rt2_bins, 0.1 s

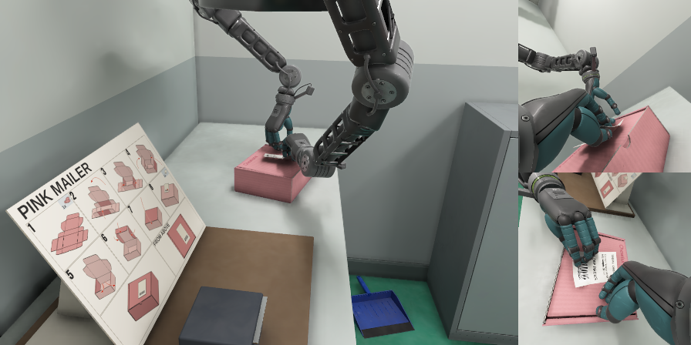R -277 -316 900, -34 -1 -94, 92 21 -34, 14, tips 15 33 124, 21 61 125, 4 61 125, -13 61 122. L -251 -219 901, -14 -70 -70, 12 69 -72, 0, tips 16 -40 124, 22 -51 125, 4 -53 125, -13 -53 120. Base. Camera 369 781 1358, -41 -82 -40, -90 44 1

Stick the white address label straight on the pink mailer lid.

0 128 128 127 128 128 128 219 128 128 128 128 128 128 128 128 128 128 128 128 128 128 129 127 128 128 255 128 128 128 128 128 128 128 128 128 128 128 128 128 128 128
